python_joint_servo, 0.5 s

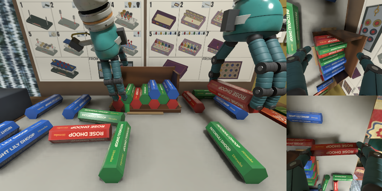R joints 134 69 -113 117 -73 66 59, 440 -181 118, 0 -1 -100, -99 -11 0, 110, tips 0 -63 146, 12 63 147, -12 63 147. L joints 132 53 -114 115 -115 48 100, 555 61 114, 53 -16 -83, 84 -2 54, 119, tips 0 68 146, 12 -67 147, -12 -67 147. Torso joints 421. Base. Head 0 21. Camera 194 0 193, 94 0 -35, 0 -100 0
right.servo_j([2.333, 1.208, -1.966, 2.049, -1.272, 1.148, 1.037])
right.gripper.move(0.110)
right.move_thumb(0.000, -0.063, 0.146)
right.move_index(0.012, 0.063, 0.147)
right.move_middle(-0.012, 0.063, 0.147)
left.servo_j([2.303, 0.933, -1.983, 2.001, -2.016, 0.837, 1.737])
left.gripper.move(0.119)
left.move_thumb(0.000, 0.068, 0.146)
left.move_index(0.012, -0.067, 0.147)
left.move_middle(-0.012, -0.067, 0.147)
torso.move(0.421)
base.move(0.000, 0.000, 0.000)
head.move(0.001, 0.361)

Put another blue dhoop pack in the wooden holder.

right.servo_j([2.331, 0.966, -1.895, 1.768, -1.163, 1.193, 1.069])
right.gripper.move(0.095)
right.move_thumb(0.000, -0.054, 0.148)
right.move_index(0.012, 0.055, 0.149)
right.move_middle(-0.012, 0.054, 0.149)
left.servo_j([2.405, 1.191, -2.085, 2.185, -1.722, 0.861, 1.469])
left.gripper.move(0.120)
left.move_thumb(0.000, 0.069, 0.146)
left.move_index(0.012, -0.068, 0.147)
left.move_middle(-0.012, -0.068, 0.147)
head.move(0.000, 0.358)
